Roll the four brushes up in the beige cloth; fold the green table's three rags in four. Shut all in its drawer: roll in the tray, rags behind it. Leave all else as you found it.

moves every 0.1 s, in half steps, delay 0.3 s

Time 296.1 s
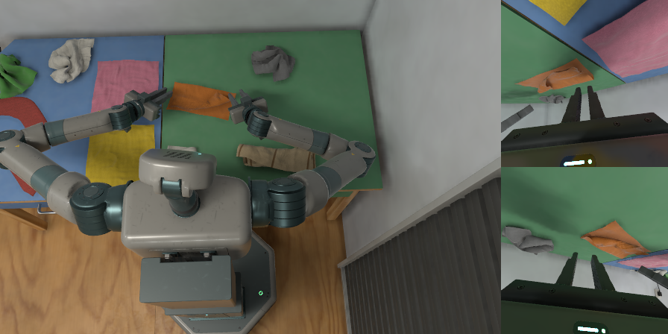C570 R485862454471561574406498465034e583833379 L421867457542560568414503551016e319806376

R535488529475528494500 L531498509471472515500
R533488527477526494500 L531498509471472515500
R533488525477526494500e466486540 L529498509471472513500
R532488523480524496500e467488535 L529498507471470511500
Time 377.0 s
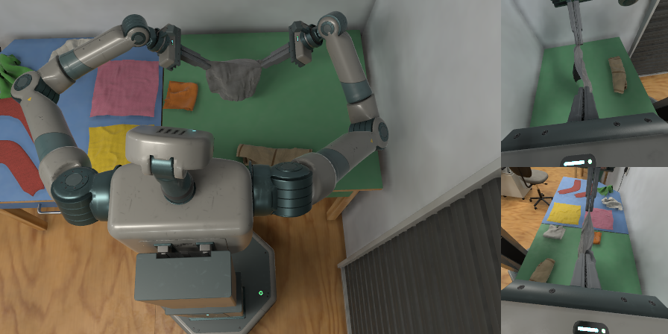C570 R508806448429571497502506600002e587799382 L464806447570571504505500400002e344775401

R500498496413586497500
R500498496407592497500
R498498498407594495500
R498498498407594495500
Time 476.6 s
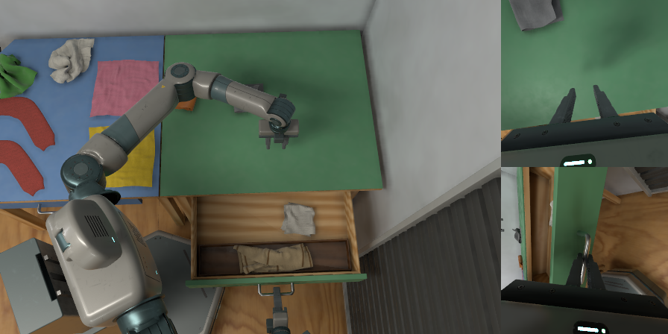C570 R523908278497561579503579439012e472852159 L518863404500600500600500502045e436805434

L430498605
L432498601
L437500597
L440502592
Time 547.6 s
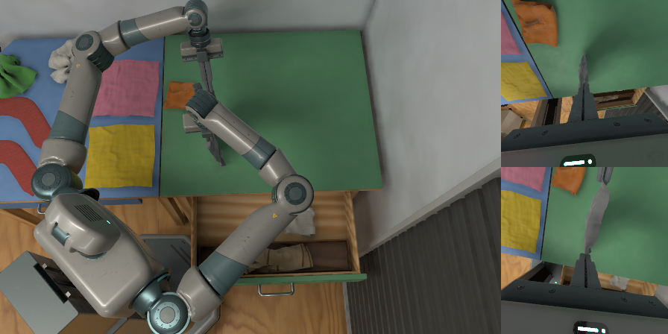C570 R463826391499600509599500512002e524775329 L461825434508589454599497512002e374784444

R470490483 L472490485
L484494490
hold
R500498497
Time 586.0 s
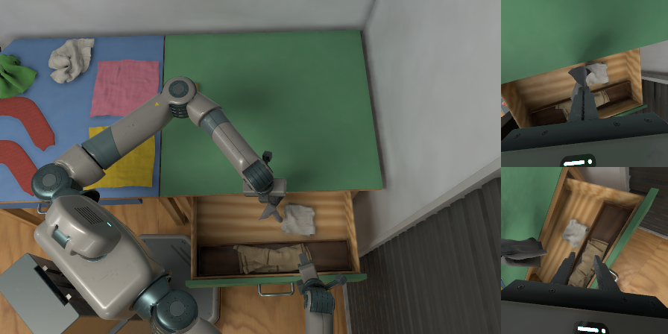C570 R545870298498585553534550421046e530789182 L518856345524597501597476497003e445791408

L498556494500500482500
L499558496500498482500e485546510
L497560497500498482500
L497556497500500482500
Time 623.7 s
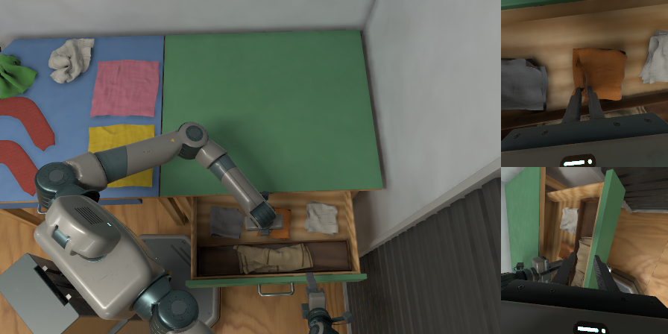C570 R548876283497577564505564424045e519783172 L514910332508600500600492505028e448828391

L505452522
L504448523500500500513
L503446526500500500500
L506444529500500500513
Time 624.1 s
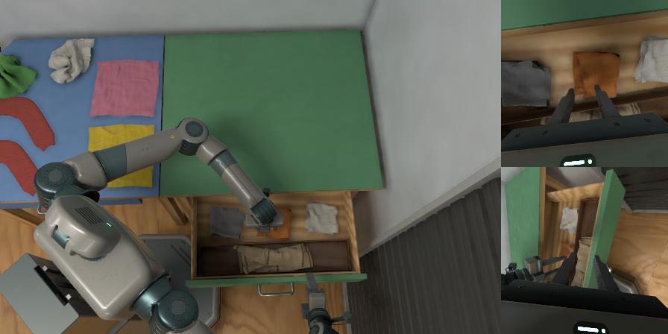C570 R548876283497577564505564424045e519783172 L515903335507600500600493505050e448823393

L505442535
L505440537500500500514
L506438542
L506440542e498456523
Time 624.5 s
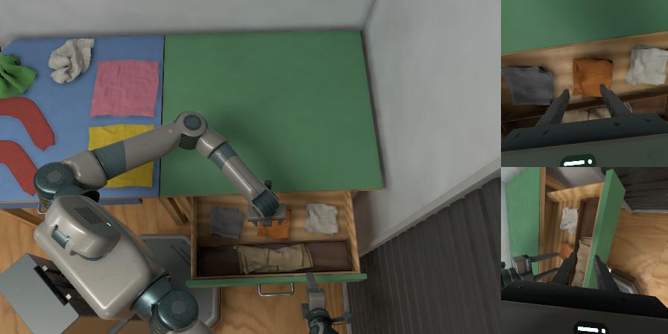C570 R548876283497577564505564424045e519783172 L516895339507600500600493505076e448818397

L504456533e500464516
L501474517e502480506
hold
hold
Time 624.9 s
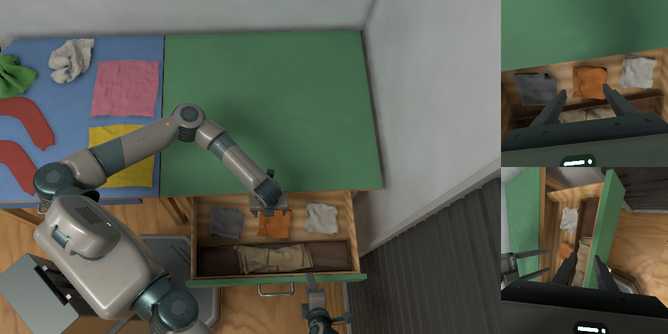C570 R548876283497577564505564424045e519783172 L517885346507600500600493505090e447812401

hold
R476506484497498505492 L488464502501500502500
R458514468495496509484 L480430504
R442522458493496514500 L470406507500500503500
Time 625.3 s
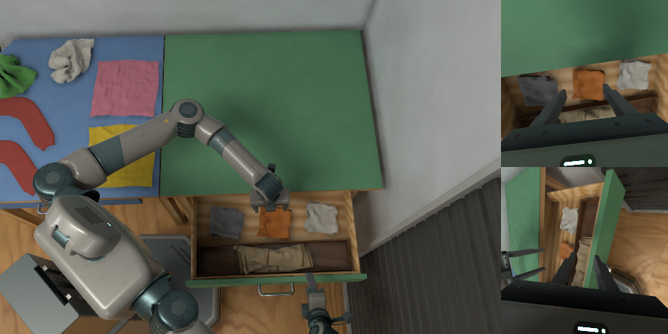C570 R548876283497577564505564424045e519783172 L517884347507600500600493505090e447811401

R440526459493496514491 L460404508
R439532467493496514500 L449412514500500503500
R441536473493496514492 L437418518500502503500e472450541
R445538481493496514500 L421426527500504503500
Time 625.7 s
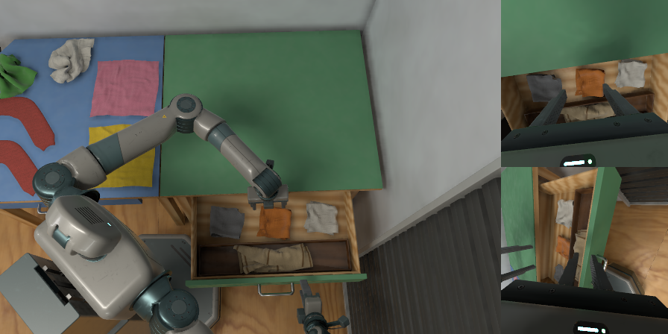C570 R541880277491578562503562422020e517782170 L513872348506600500600494506090e446804405

R447540486492496512496 L409430531500506503500
R449546495492496512500 L403442533500506503500
R449554504490496513494 L402452535501506504500
R453556513493496514500 L406462534501506504500
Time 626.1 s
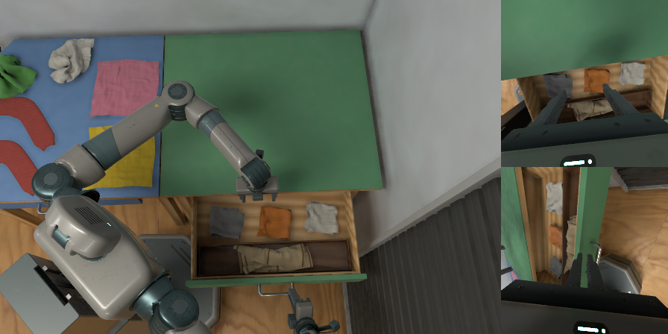C570 R532886274484580558500559419006e517782170 L502859352505600500600495504090e439797413

R460554520493496511500 L410470533501506504500
R472542529 L415474532501506504500
R480528535 L416478530499506506500
R488514536 L417482532
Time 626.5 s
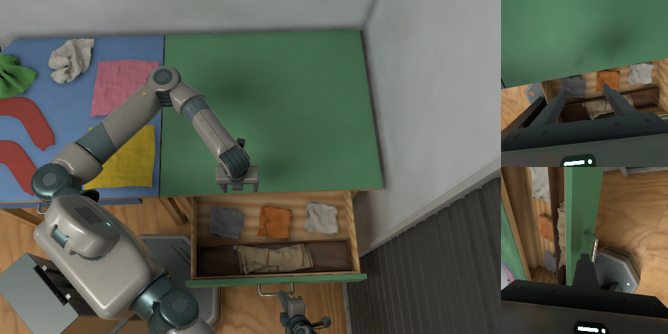C570 R525895275477581554497555417000e523786175 L487852357504600500600496500090e430793422

R492504535 L417486532499506506500
R495498535 L420488532
R496496539 L426490530500506503500
R495496556 L448494522500504503500
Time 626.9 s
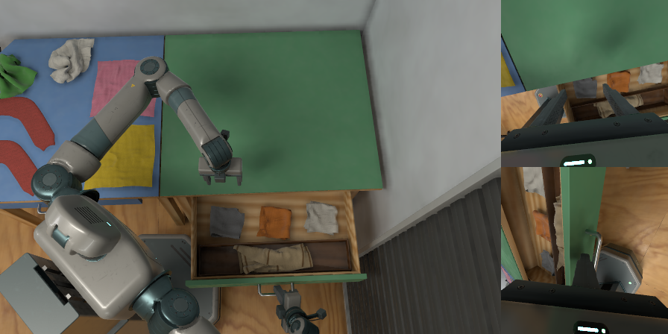C570 R522899281475581553497554416000e527791180 L472848363502600500600498497090e420792429

R495496572 L472498513
R494498583
R494498593
R494498599
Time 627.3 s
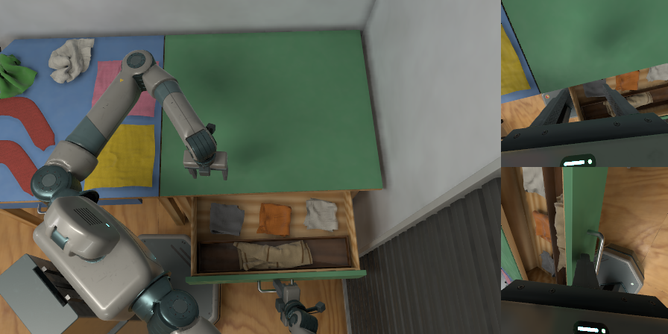C570 R522899288476582552497553415000e531794183 L464847366500600500600500494090e412791433

R495498603
R494498606e546540581
R493496607e543542584
R494496606e540538583
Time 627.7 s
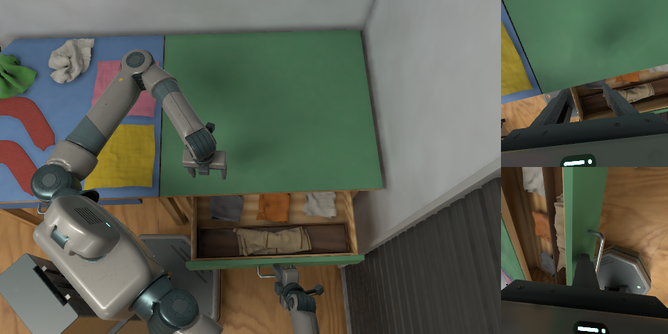C570 R521899303476582552497553415000e537801193 L464847366500600500600500494090e412791433

R494496606e536540584
R494498606e533540587
R494498606e531536591
R495498603
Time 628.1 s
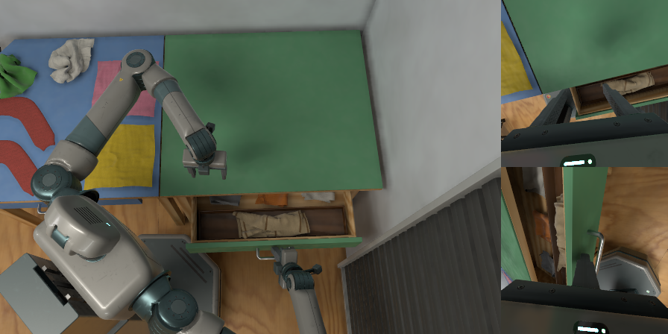C570 R520899319476582552497553415000e544807206 L464848366500600500600500494090e412791433

R493496602
R494496596
R496498592
R495498585
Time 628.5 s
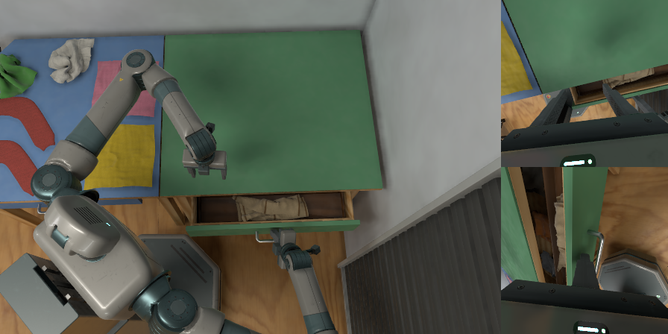C570 R520899333476582552497553415000e548812220 L464848366500600500600500494090e412791433

R496496576
R496498568
R497498559
R497498547
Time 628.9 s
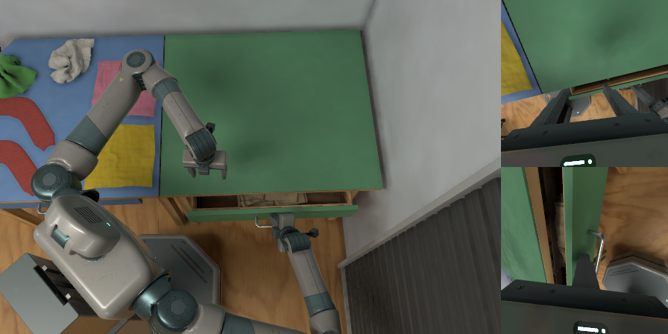C570 R519899347475582552497553415000e550816232 L464847366500600500600500494090e412791433

R498496535
R498496525
hold
hold
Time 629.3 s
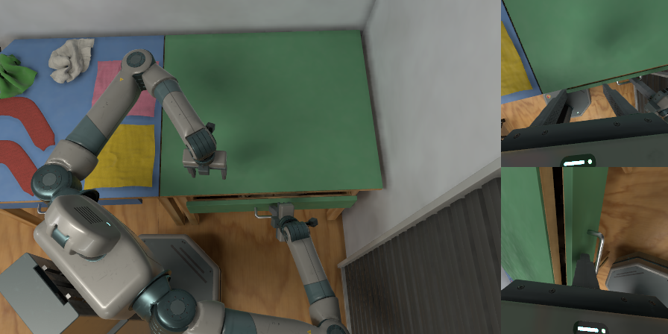C570 R519899353475582552497553416000e551818238 L464848366500600500600500494090e412791433

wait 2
R500496518
R497496528
R498496535
R498496538
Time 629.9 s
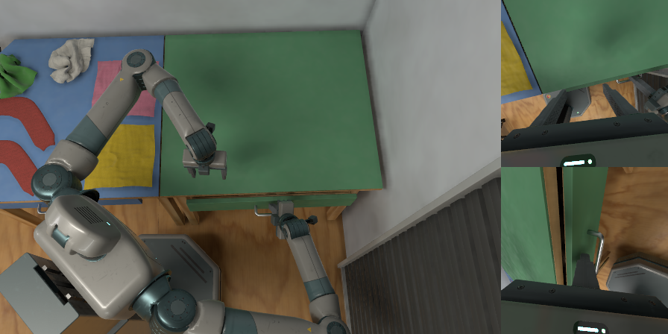C570 R519899354475582552497553415000e551819240 L464847366500600500600500494090e412791433

R498496538
R498496535
R498496533
R497498528e502500527
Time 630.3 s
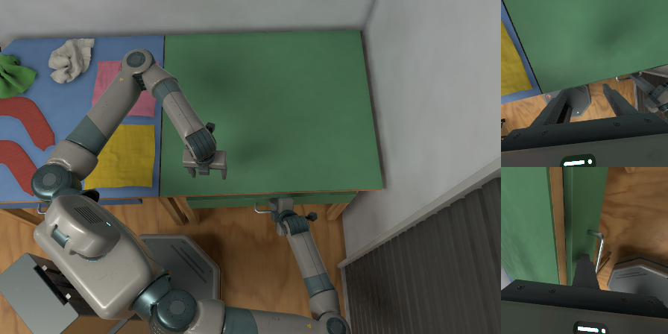C570 R519899358475582552497553416000e551820244 L464848366500600500600500494090e412791433

R498498525
R498498523
hold
hold
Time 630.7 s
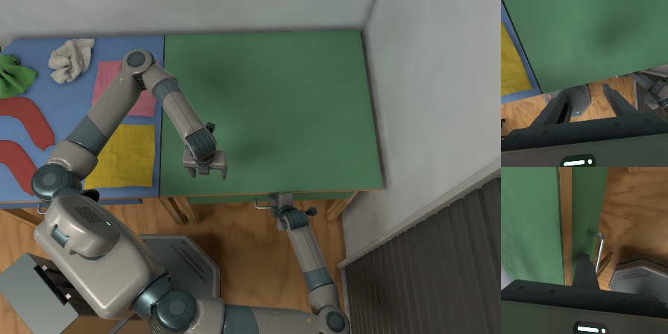C570 R519899362475581553497554416000e552820247 L464848366500600500600500494090e412791433

hold
hold
R499498511
R499498514
R498496517
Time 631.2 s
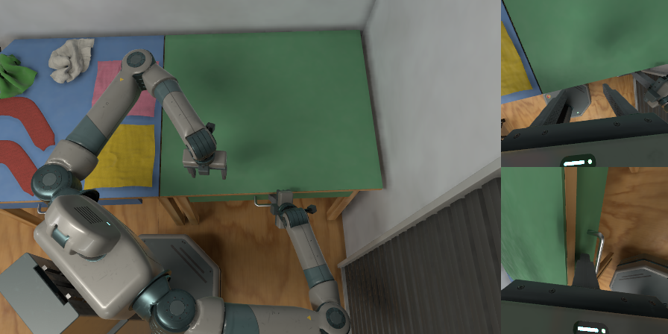C570 R519899363475582552497554416000e552820248 L464847366500600500600500494090e412791433

R500496518
hold
R500498518
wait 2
R499496506
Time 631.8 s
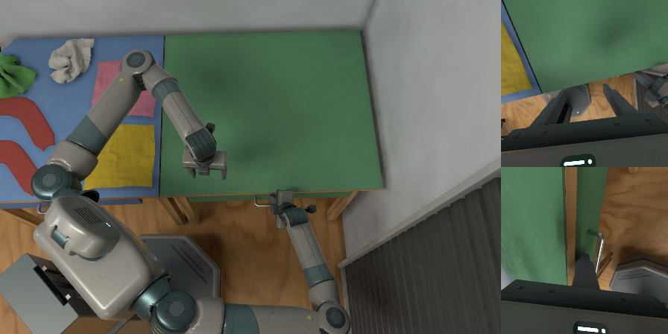C570 R519899363475582552497553415000e552820249 L464847366500600500600500494090e412791433

R499494493
R499490477
R501484463503500500513
R502478449
R503472443501500502514
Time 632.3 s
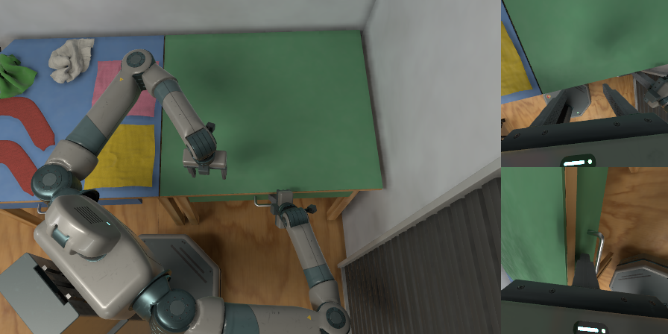C570 R519899362475581553498554416001e552819248 L464848367500600500600500495090e412791433

R506462441
R508456441500500500513
R510450440
R510450440500500500513
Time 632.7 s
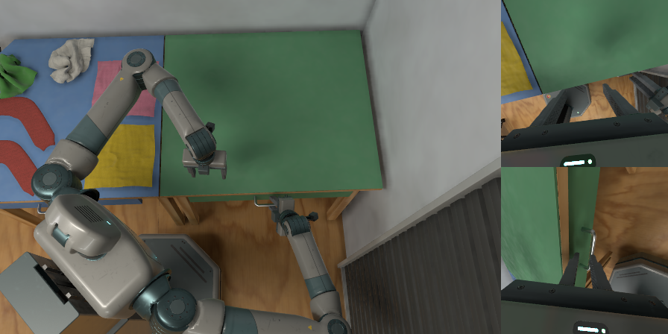C570 R519895354475581553497554416027e552816238 L464847366500600500600500494090e412791433

R510450440
R508454441500500500512
R507458440
R507460440500500500513
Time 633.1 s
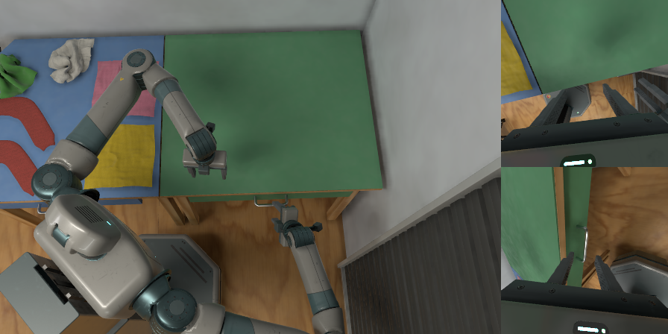C570 R522887344476581554497555416053e551810227 L464848366500600500600500494090e412791433

R508460441
R508460441500498500512
R508462441
R508466444
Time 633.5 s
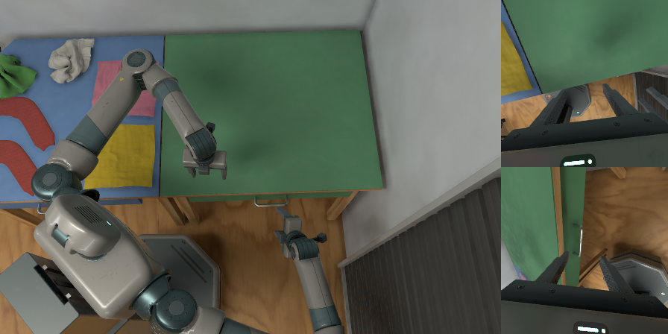C570 R523880334476581554497555416078e548805215 L464848366500600500600500494090e412791433

R504476461
R501486479
R498494494
hold
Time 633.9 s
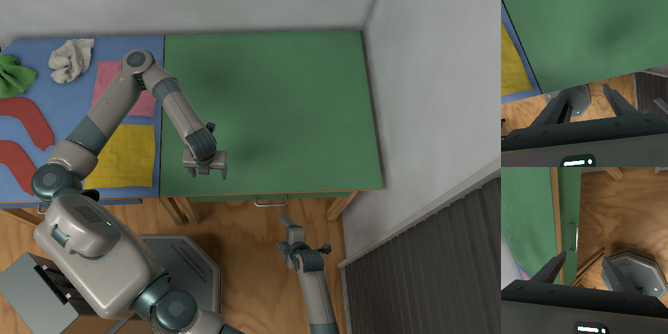C570 R525875325475581554497555416090e545801206 L464848366500600500600500494090e412791433

hold
hold
hold
hold
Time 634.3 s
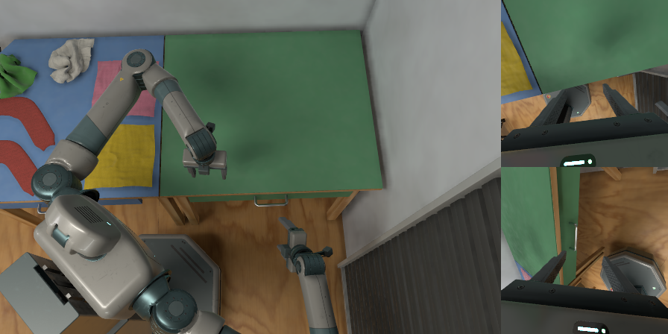C570 R525874324475581554497555416090e544800205 L464848367500600500600500494090e412791433

hold
hold
hold
hold
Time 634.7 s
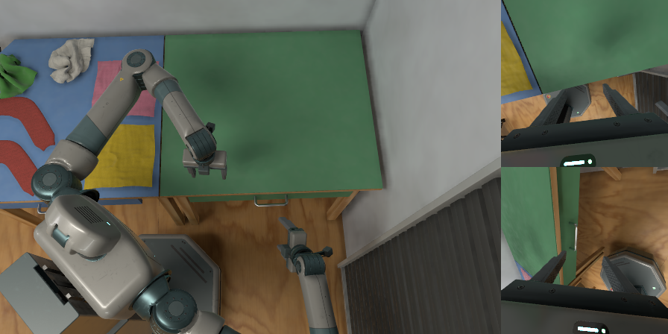C570 R525874324475581554497555416090e544800205 L464848366500600500600500494090e412791433

hold
hold
hold
hold
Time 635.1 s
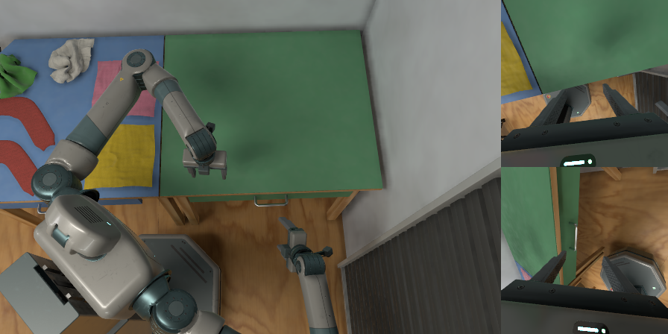C570 R525874324475581554497555416090e545800205 L464848366500600500600500494090e412791433

done
